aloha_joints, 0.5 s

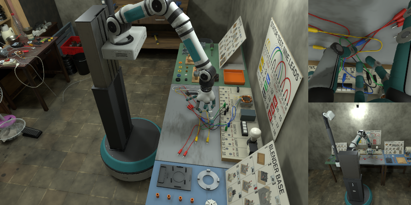R joints 25 57 89 0 34 -65, 587 -241 98, 0 0 -100, 76 65 0, 28, tips 0 -22 147, 113 -37 129, 13 18 147, -13 17 147, -113 -36 129. Torso joints 840. Base. Camera 557 -1238 1017, -19 73 -66, 98 20 -7
[0.429, 1.002, 1.547, -0.004, 0.588, -1.133, 0.18, 0.000, -0.022, 0.147, 0.113, -0.037, 0.129, 0.013, 0.018, 0.147, -0.013, 0.017, 0.147, -0.113, -0.036, 0.129, 0.840, 0.000, 0.000, 0.000]

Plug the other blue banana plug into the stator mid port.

[0.420, 1.091, 1.512, 0.007, 0.535, -1.086, 0.15, 0.000, -0.019, 0.145, 0.112, -0.036, 0.130, 0.010, 0.015, 0.145, -0.011, 0.015, 0.145, -0.111, -0.036, 0.131, 0.840, 0.000, 0.000, 0.000]
